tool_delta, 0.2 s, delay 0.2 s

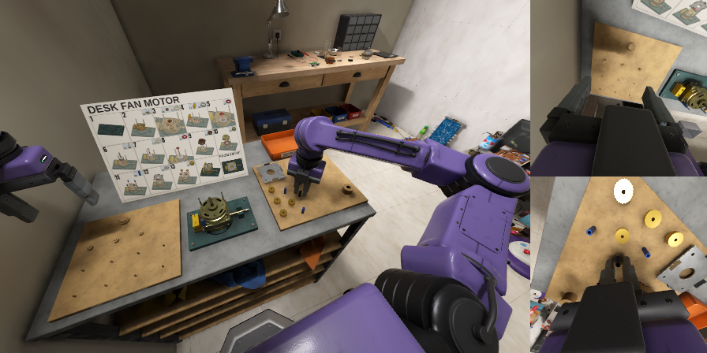R 116 440 365, 0 100 0, -91 0 42, 18. L -415 299 208, 0 100 0, 92 0 39, 94. Base. Head -23 46. Camera 477, 0 72 70, 100 0 0

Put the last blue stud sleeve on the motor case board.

R500500447500500500500 L500500500 B500500500
